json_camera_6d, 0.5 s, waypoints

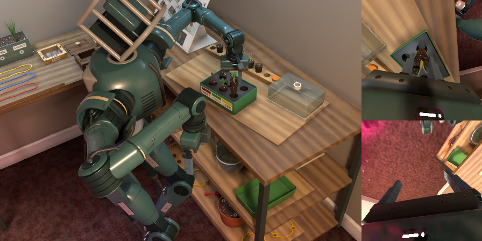R 44 104 1207, 7 74 67, 31 -66 69, 110. L 224 -163 1711, 7 74 67, -100 2 9, 34. Base. Camera 1191, -7 -74 -67
{"right": {"position": [0.044, 0.104, 1.207], "rotation": [-0.949, -0.156, 0.274, 0.306, -0.657, 0.689], "gripper": 0.110}, "left": {"position": [0.224, -0.163, 1.711], "rotation": [-0.055, 0.675, -0.735, -0.996, 0.017, 0.090], "gripper": 0.034}, "base": [0.000, 0.000, 0.000]}

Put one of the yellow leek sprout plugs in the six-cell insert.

{"right": {"position": [0.044, 0.104, 1.207], "rotation": [-0.949, -0.156, 0.274, 0.307, -0.657, 0.689], "gripper": 0.110}, "left": {"position": [0.227, -0.133, 1.737], "rotation": [-0.056, 0.675, -0.736, -0.996, 0.017, 0.092], "gripper": 0.033}, "base": [0.000, 0.000, 0.000]}
